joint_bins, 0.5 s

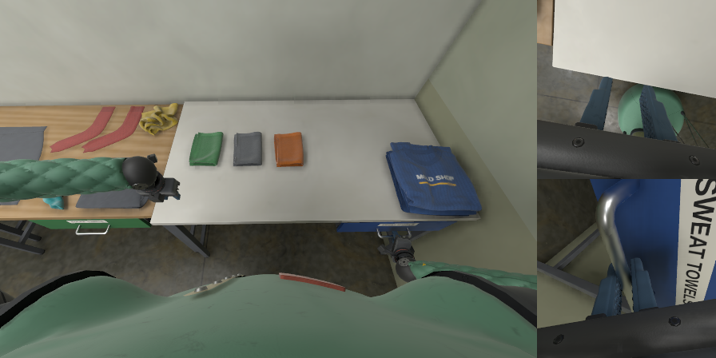R joints 5 68 -76 98 -48 -55 36, 426 -573 704, 79 -25 -55, 58 1 82, 12. L joints 72 74 -111 135 47 -64 73, 477 343 992, 17 0 -99, 0 -100 0, 32. Torso joints 930. Base. Head 0 58. Camera 129 -1 1674, 52 0 -85, 0 -100 0

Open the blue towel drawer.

120 130 127 132 122 121 135 0 128 128 128 128 128 128 128 75 128 128 128 128 128 128
